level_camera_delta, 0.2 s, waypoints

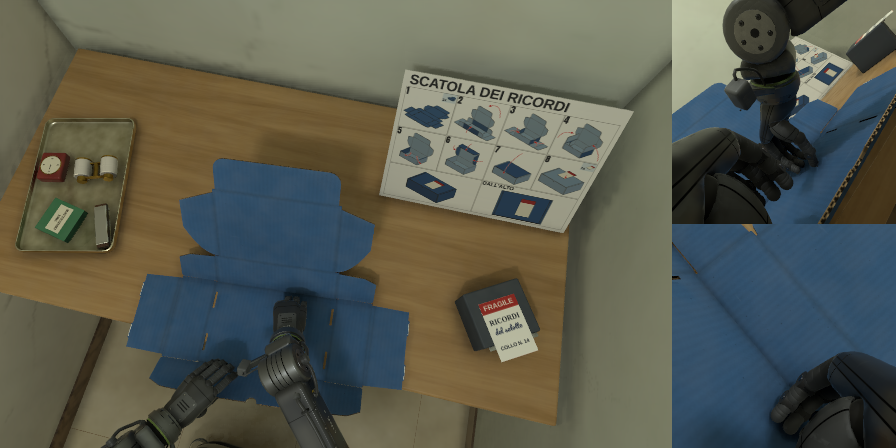R -113 974 132, -1 100 5, -7 -5 100, 25, tips 13 21 104, 18 59 105, 4 59 106, -10 60 102, -23 61 92. L -224 938 6, 34 87 37, -58 50 -64, 48, tips 14 -6 104, 18 -67 105, 3 -67 105, -11 -68 102, -23 -70 92. Base. Camera 1769, -1 94 33, 100 1 0

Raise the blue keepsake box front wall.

R501509499500500500506t501494502i500500500m500500500r500500500l500500500 L506480529488501511485t498491500i500500500m500500500r500499500
